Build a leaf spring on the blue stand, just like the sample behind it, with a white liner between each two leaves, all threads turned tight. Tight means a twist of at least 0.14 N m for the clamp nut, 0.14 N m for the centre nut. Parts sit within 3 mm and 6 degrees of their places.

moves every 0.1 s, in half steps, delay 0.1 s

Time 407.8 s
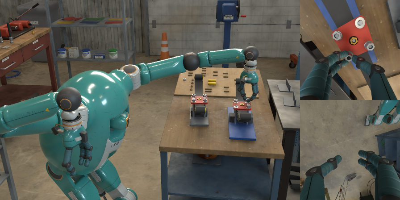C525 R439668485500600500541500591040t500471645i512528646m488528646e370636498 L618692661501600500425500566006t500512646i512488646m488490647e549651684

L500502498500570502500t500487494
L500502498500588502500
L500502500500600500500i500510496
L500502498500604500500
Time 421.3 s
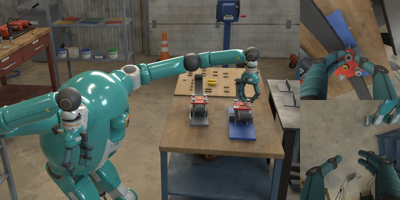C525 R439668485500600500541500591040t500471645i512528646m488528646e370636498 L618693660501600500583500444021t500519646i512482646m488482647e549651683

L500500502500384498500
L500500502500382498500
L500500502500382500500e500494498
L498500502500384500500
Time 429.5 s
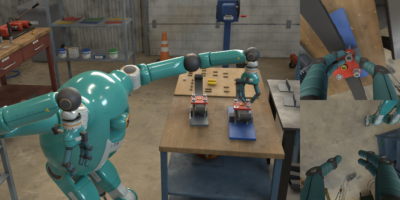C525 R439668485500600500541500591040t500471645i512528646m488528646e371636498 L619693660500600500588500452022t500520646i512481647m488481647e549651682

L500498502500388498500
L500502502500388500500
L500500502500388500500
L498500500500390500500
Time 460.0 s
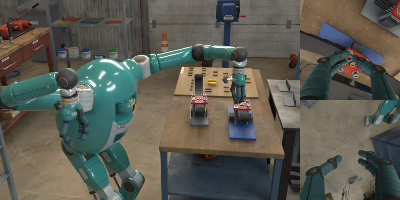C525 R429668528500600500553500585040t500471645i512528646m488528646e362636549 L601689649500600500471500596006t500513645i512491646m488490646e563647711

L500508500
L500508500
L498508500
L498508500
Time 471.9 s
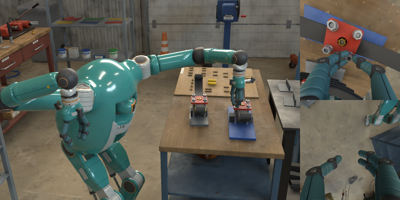C525 R429668528500600500553500585040t500471645i512528646m488528646e362636549 L601693648500600500503500400008t500513645i512489646m488487647e564652710

L494500503500606500500
L494500503500604502500
L496500503500604502500e498492502
L497500505500604500500
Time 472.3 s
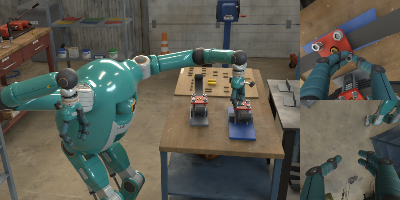C525 R429668528500600500553500585040t500471645i512528646m488528646e362636549 L601693648500600500431500428008t500513645i512489646m488487647e564652711

L497500505500604500500
L497500505500604500500
L499500504500604500500
L499500504500604500500
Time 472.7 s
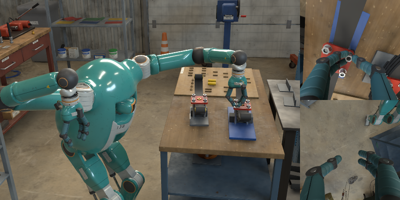C525 R429668528500600500553500585040t500471645i512528646m488528646e362635550 L600693649500600500400500498008t500512645i512489646m488486647e564652712

L501500504502604500500
L501500504502604502500
L501500504500596502500
L500500502500560500500
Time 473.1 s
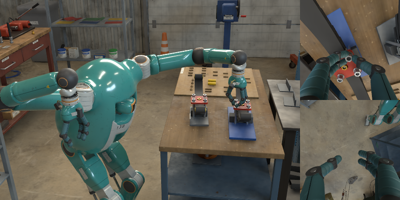C525 R429668528500600500553500585040t500471645i512528646m488528646e362636550 L601693649500600500427500568008t500512645i512489646m488486647e564652712

L500500502500522500500
Lt500488495i500507498m500512496
Lt500490496i500506498m500511496
Lt500491497i500505498m500509497
L500500500500498500500t500497499i500502499m500503499
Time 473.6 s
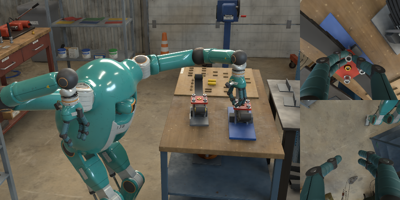C525 R429668528500600500553500585040t500471645i512528646m488528646e362636550 L601693650500600500441500580008t500513645i512489646m488486647e564652712

L500500500500496500500t500501500i500499500m500499500
Lt500502500i500498500m500498500
Lt500503500i500497500m500497500
Lt500504500i500496500m500496500
L500500500500492500500t500504500i500494500
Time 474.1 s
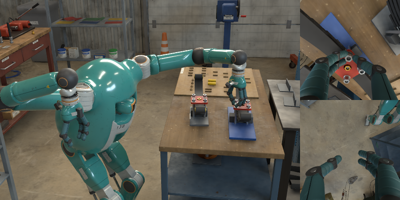C525 R429668528500600500553500585040t500471645i512528646m488528646e362636550 L601693650500600500439500579013t500515646i512486647m488483647e564652712

L500500500500452500500t500503500i500496500m500499499
L498500498500408500500t500502500
L498500498500388500500
L500500498500384500500
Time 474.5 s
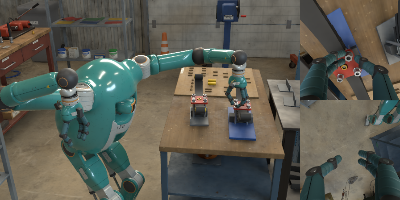C525 R429668528500600500553500585040t500471645i512528646m488528646e362636550 L601693650500600500415500553021t500519646i512482647m488481647e564652712

L500500498500384500500
L499500496500384498500
L502500498500384498500e500494500
L502500498500384500500
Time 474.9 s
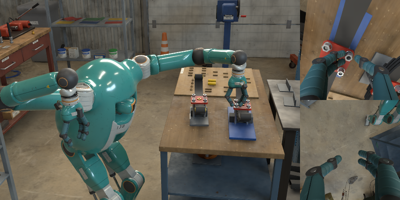C525 R429668528500600500553500585040t500471645i512528646m488528646e362636550 L600693649500600500405500469021t500520646i512481647m488481646e564653711

L502498500500384500500
L502498498500384500500
L502500500500384500500
L502500500500384500500
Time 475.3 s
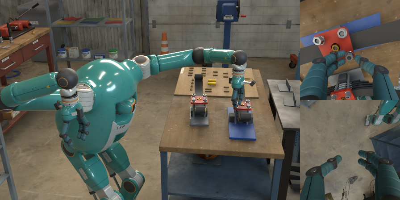C525 R429668528500600500553500585040t500471645i512528646m488528646e362636549 L601693649500600500462500407021t500520646i512481647m488481646e564652711

L502500500500384500500e500490498
L502500500500384500500
L502500502500382500500
L503504504502384500500
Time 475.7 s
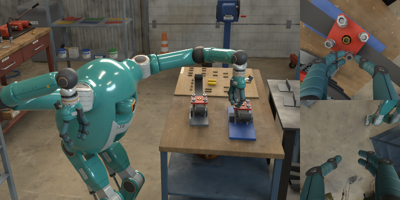C525 R429667528500600500553500585040t500471645i512528646m488528646e362635550 L601693648500600500547500412021t500520646i512481647m488481646e563651711

L502500502502384500500
L500498500500384500500
L500500502500384498500
L501500504500384498500
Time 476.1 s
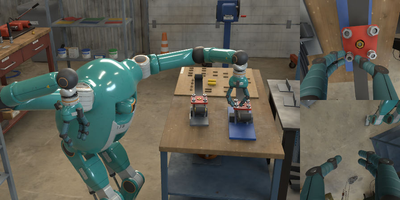C525 R429668528500600500553500585040t500471645i512528646m488528646e362635550 L602693649500600500598500480021t500520646i512481647m488481646e564651711

L498500502500384500500
L498500502500384500500
L498500502500384500500
L498500502500384500500e499494504
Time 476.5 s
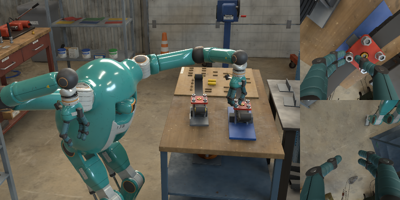C525 R429668528500600500553500585040t500471645i512528646m488528646e362635550 L601693650500600500578500562021t500520646i512481647m488481646e563651712

L498500500500384500500
L498500500500390500500
L498498500500432500500
L500500500500476500500
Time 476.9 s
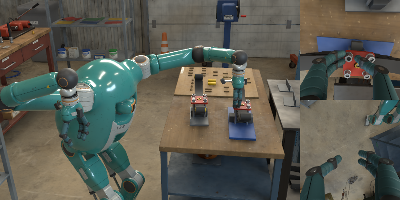C525 R429668528500600500553500585040t500471645i512528646m488528646e362636549 L601693650500600500505500600021t500520646i512481647m488481646e563650712

hold
hold
hold
L500500500500514500500t500495500i500505500m500504500
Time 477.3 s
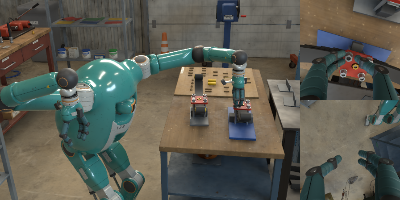C525 R429668528500600500553500585040t500471645i512528646m488528646e362636549 L601693650500600500494500600021t500520646i512481647m488481646e563650712

L500500500500526500500
L500500500500520500500t500495500i500505500m500504500
L500500500500508500500t500495500i500505500m500505500
Lt500495500i500505500m500499500
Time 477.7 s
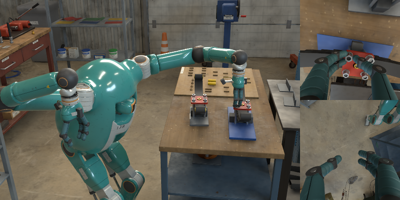C525 R429668528500600500553500585040t500471645i512528646m488528646e362636549 L601693650500600500507500600012t500514646i512486647m488485647e563650712

Lt500499500i500505500m500499500
Li500506500
L500500500500508500500i500507499
L502502500500544500500t500498499i500503499m500501500
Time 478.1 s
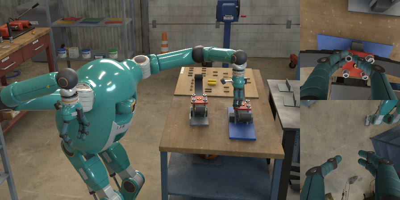C525 R429668528500600500553500585040t500471645i512528646m488528646e362636549 L601693650500600500508500600010t500514646i512489648m488484647e563650712

L502502500500584500500t500492497i500505497m500505498
L502500500500602500500t500486494i500509495m500510496
L502500500500606500500t500483492i500512494m500512495
L502500498500606500500t500484493
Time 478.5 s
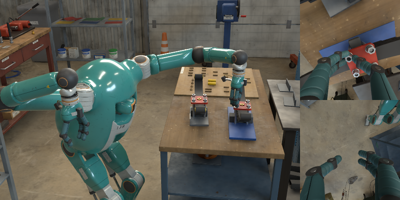C525 R429668528500600500553500585040t500471645i512528646m488528646e362636549 L601693650500600500564500577007t500512645i512491647m488485646e563651712

L501500496500606500500e500498498
L499500496500606500500
L499498496500606500500t500485493m500511496
L497500496500606502500
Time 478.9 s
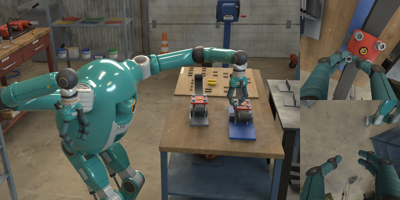C525 R429668528500600500553500585040t500471645i512528646m488528646e362636549 L602693650501600500600499508007t500512645i512492646m488485646e563651712

L497500496500606502500
L495500497500606500500
L495500497500606500500
L493500497500606502500
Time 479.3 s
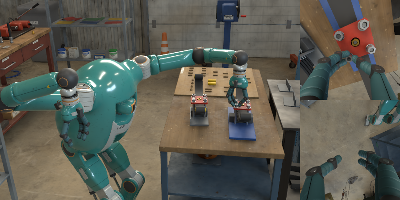C525 R429668528500600500553500585040t500471645i512528646m488528646e362636549 L602693649501600500575500434006t500512645i512492646m488486646e564651711

L494500499500606502500
L494500499500606500500
L494500501500606500500e499494504
L494500501500606502500
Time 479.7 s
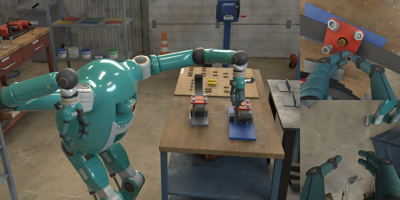C525 R429668528500600500553500585040t500471645i512528646m488528646e362636549 L602693648501600500506500400006t500512645i512492646m488486646e564652711

L494500503500606502500
L494500503500606500500
L495500505500606500500
L495500505500606500500
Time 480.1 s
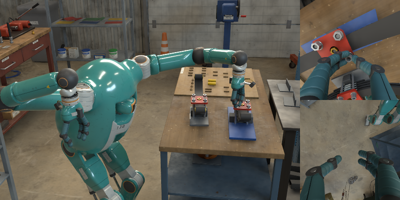C525 R429668528500600500553500585040t500471645i512528646m488528646e362636549 L601693648501600500433500426006t500512645i512491646m488486646e564652711

L497500505500606502500
L499500506502606502500
L499500506502606500500
L499500506500606500500
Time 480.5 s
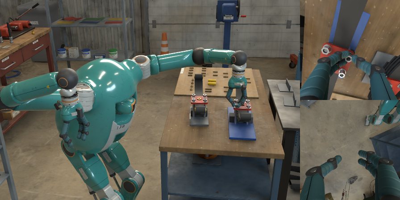C525 R429668528500600500553500585040t500471645i512528646m488528646e362636549 L600693649500600500400500497006t500511645i512491646m488486646e564652711

L501500506500606500500
L501500506500606500500
L503500504500598500500
L502500502500562502500
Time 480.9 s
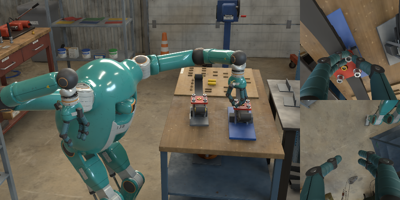C525 R429668528500600500553500585040t500471645i512528646m488528646e362636549 L600693649501600500427501569006t500511645i512491646m488486646e564653712

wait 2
Lt500487494i500509496m500509497
Lt500489495i500508497m500507497
Lt500496498i500503499m500503499
L500500502500496500500t500501500i500499500m500499500
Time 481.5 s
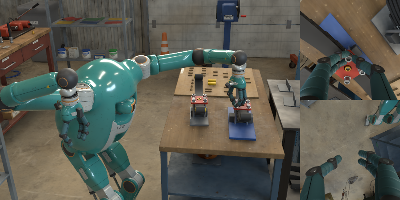C525 R429668528500600500553500585040t500471645i512528646m488528646e362636549 L600693650500600500441500581006t500511645i512491646m488486646e564653712

Lt500502500i500498500m500498500
Lt500503500i500497500m500497500
Lt500504500i500496500m500496500
L502500500500492500500t500506500i500491500m500495500
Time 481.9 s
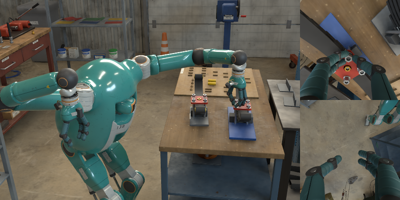C525 R429668528500600500553500585040t500471645i512528646m488528646e362636549 L600693650500600500439500580011t500514645i512489647m488483646e564653712

L500500500500454500500i500491499
L498500498502414498500i500492499m500500501
L498500498502394498500i500498500m500502500e498492502
L499500496500390500500i500501501
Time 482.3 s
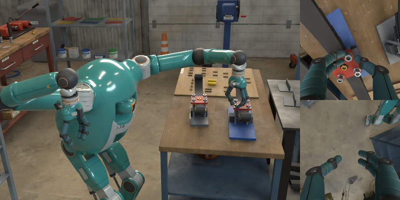C525 R429668528500600500553500585040t500471645i512528646m488528646e362636549 L601693650500600500416500555023t500520645i512480646m488479646e564653712

L500498498498388500500m500502500
L500500498500390500500
L502500498500390500500i500501500
L502500498500390500500
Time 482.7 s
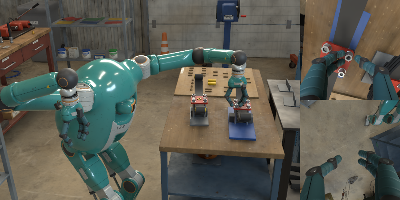C525 R429668528500600500553500585040t500471645i512528646m488528646e362636549 L600693649500600500403500475022t500520645i512481647m488481647e564652712

L502500498500390500500
L502500498500390500500
L502500500502390498500
L502500500502388498500e500490498
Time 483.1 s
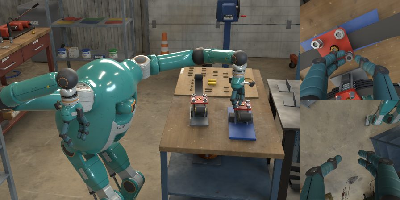C525 R429668528500600500553500585040t500471645i512528646m488528646e362636549 L601693649500600500453500412022t500520645i512481647m488481647e564652711

L502500500500390500500
L502498500498390500500
L502500500500390500500
L502500502500390500500
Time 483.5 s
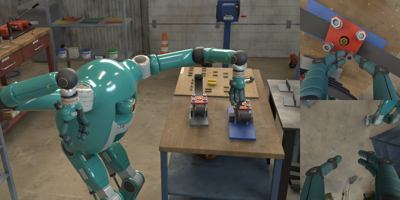C525 R429668528500600500553500585040t500471645i512528646m488528646e362636549 L601693649500600500533500406022t500520645i512481647m488481647e564651711

L500500502500390500500
L500500502500388500500
L500500502500388500500
L500500502500390500500
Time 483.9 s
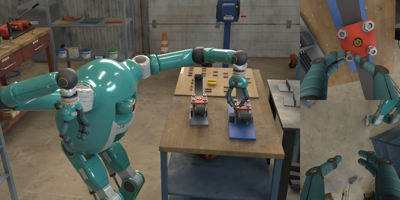C525 R429668528500600500553500585040t500471645i512528646m488528646e362636549 L601693649500600500592500461022t500520645i512481647m488481647e564651711

L500500502502390500500
L500500502502390500500
L500500502500390500500e497492507
L498500502500390498500
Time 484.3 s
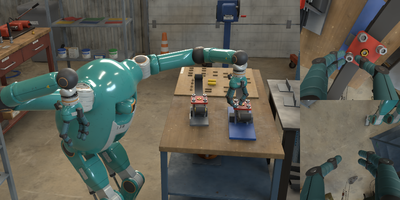C525 R429668528500600500553500585040t500471645i512528646m488528646e362636549 L601693649500600500591500542022t500520645i512481647m488481647e564651711

L498500502500388500500
L498500500500396500500
L498500500500436500500
L500500500500478500500
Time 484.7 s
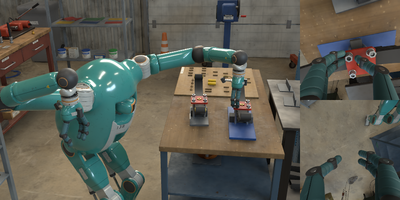C525 R429668528500600500553500585040t500471645i512528646m488528646e362636549 L601693650500600500532500595022t500520645i512481647m488481647e563650712

hold
L500500500500500500500
hold
hold
L500500500500516500500t500496500i500505500m500504500
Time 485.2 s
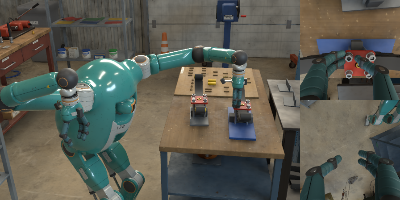C525 R429668528500600500553500585040t500471645i512528646m488528646e362636549 L601693650500600500522500598022t500520645i512481647m488481647e563650712

L500500500500528500500t500495500m500505500
L500500500500522500500t500495500i500506500m500505500
Lt500495500i500506500m500506500
Lt500495500i500506500m500500499
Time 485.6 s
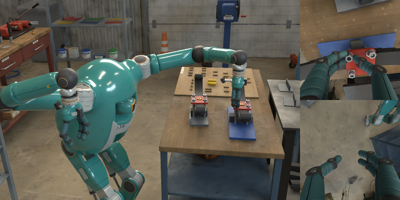C525 R429668528500600500553500585040t500471645i512528646m488528646e362636549 L601693650500600500536500593012t500515645i512486647m488485647e563650712

Lt500501500i500506500
Li500506499m500499499
L500500500500508500500t500498499i500502499m500501500
L502500500500544500500t500492497i500506497m500506498
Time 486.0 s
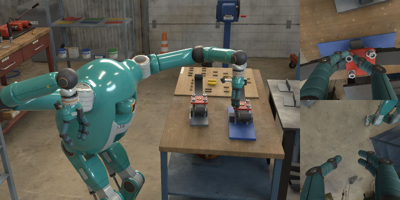C525 R429668528500600500553500585040t500471645i512528646m488528646e362636549 L601693650500600500536500593011t500515646i512490648m488484646e563650712

L502502500500584500500t500487495i500509496m500509497
L502500498500604500500
L502500498500608500500i500510496m500509497
L502500498500608500500t500487495m500510497
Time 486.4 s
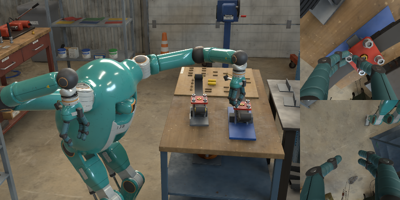C525 R429668528500600500553500585040t500471645i512528646m488528646e362636549 L601693650500600500584500555007t500513645i512491647m488486646e563651712

L499500496500608500500t500486494i500511495m500511496
L499500496500608500500t500485494
L497500496500610500500t500485493
L497500496500610500500
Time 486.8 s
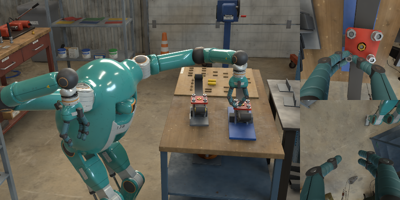C525 R429668528500600500553500585040t500471645i512528646m488528646e362636549 L602693649500600500597500477006t500512645i512492646m488487646e564651711

L495500497500608502500e500496498
L495500497500608502500
L496500499500608500500
L494500499500608500500
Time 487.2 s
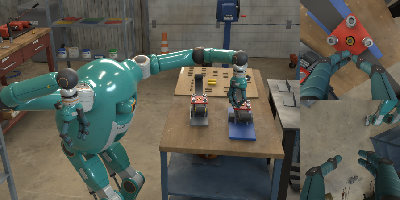C525 R429668528500600500553500585040t500471645i512528646m488528646e362636549 L602694649500600500550500413006t500512645i512492646m488487646e564651711

L494500499500608500500
L494500501500608502500
L494500501500608502500
L494500503500608500500
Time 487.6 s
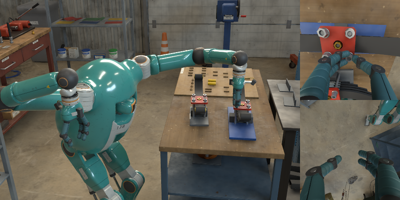C525 R429668528500600500553500585040t500471645i512528646m488528646e362636549 L601694648500600500471500404006t500512645i512492646m488487646e564652711

L494500503500608500500
L495500505500608502500
L497500505500608502500
L497500505500608500500
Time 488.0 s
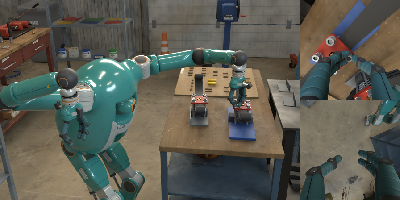C525 R429668528500600500553500585040t500471645i512528646m488528646e362636549 L601694648500600500411500455006t500512645i512491647m488487646e564653711

L497500505500608500500
L499500506500608500500e500492502
L501500506502608500500
L501500504502608500500
